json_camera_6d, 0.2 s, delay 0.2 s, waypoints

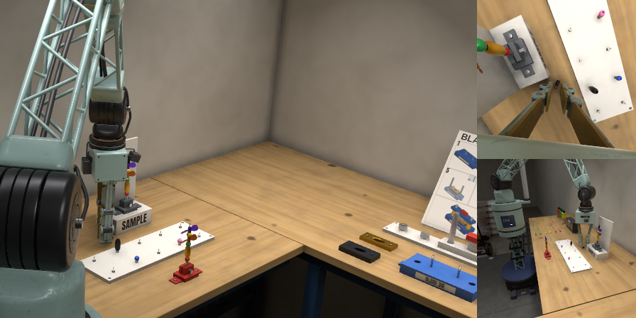R -345 189 2052, -9 93 35, 33 36 -87, 21. Base. Camera 940, 9 -93 -34
{"arm": {"position": [-0.345, 0.189, 2.052], "rotation": [0.940, -0.041, 0.338, 0.330, 0.357, -0.874], "gripper": 0.021}, "base": [0.000, 0.000, 0.000]}

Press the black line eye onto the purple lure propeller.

{"arm": {"position": [-0.345, 0.190, 2.052], "rotation": [0.939, -0.042, 0.342, 0.334, 0.354, -0.873], "gripper": 0.000}, "base": [0.001, 0.000, 0.000]}
